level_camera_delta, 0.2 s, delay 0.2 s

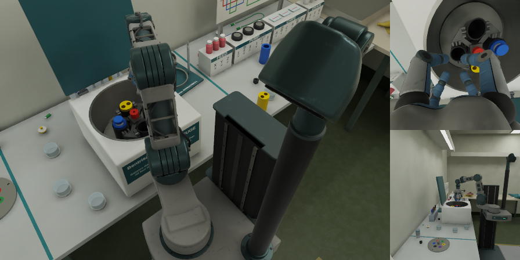R -177 778 840, 0 100 0, -96 0 29, 43, tips 0 -31 158, 31 0 157, 0 31 157, -31 0 157. Base. Camera 1053, -1 77 64, 100 1 0

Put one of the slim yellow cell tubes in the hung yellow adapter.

R507508500500499500501t500500500i501500500m500501500r499500500 B500500500
